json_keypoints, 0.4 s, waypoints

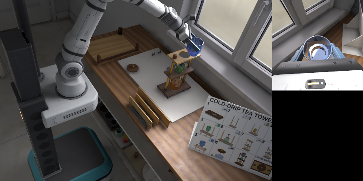R 694 -182 1131, 63 -47 -61, -60 -80 -1, 78. Base. Camera -242 -906 1884, 44 54 -71, 84 -53 11
{"arm": {"points": [618.3, -124.7, 1204.3, 724.0, -142.4, 1131.1, 664.5, -220.9, 1130.5]}, "base": [0.0, 0.0, 0.000]}

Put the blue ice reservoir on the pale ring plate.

{"arm": {"points": [604.8, -91.2, 1197.1, 703.3, -116.5, 1119.4, 646.0, -184.6, 1119.9]}, "base": [0.1, 0.0, 0.000]}
